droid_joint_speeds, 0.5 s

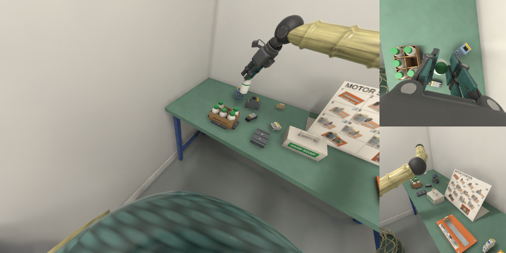R joints 114 35 78 90 107 65 5, 869 -54 252, 30 34 -89, 75 -67 0, 27. Torso joints 468. Base. Camera 126 25 556, 65 22 -73, 33 -95 0

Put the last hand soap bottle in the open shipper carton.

[-0.06, 0.02, 0.12, 0.30, 0.13, -0.01, -0.38, 0.81, 0.000, 0.000, 0.000, 0.000]
